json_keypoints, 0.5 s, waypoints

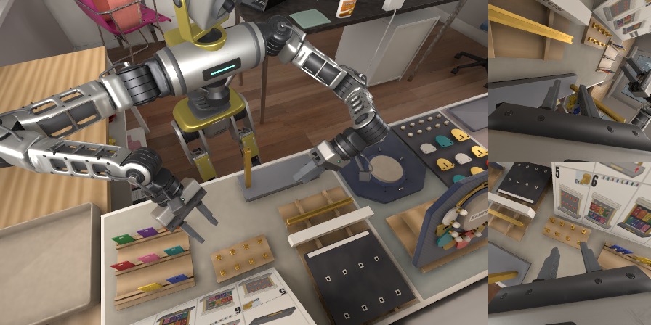R 437 -234 958, 56 25 -79, 41 -91 0, 40. L 438 59 938, -14 -70 -70, -11 -70 71, 34. Base. Camera 633 -225 1491, -49 26 -83, 51 86 -3
{"right": {"points": [369.2, -263.6, 1052.3, 424.4, -206.4, 957.5, 448.8, -261.3, 957.6]}, "left": {"points": [454.8, 142.3, 1022.5, 435.1, 40.0, 957.0, 441.0, 77.4, 918.9]}, "base": [0.0, 0.0, 0.000]}

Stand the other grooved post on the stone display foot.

{"right": {"points": [369.2, -263.5, 1052.3, 424.4, -206.4, 957.5, 448.8, -261.2, 957.6]}, "left": {"points": [520.8, 186.1, 983.7, 524.3, 86.6, 911.6, 482.0, 113.6, 892.3]}, "base": [-0.1, 0.0, 0.000]}
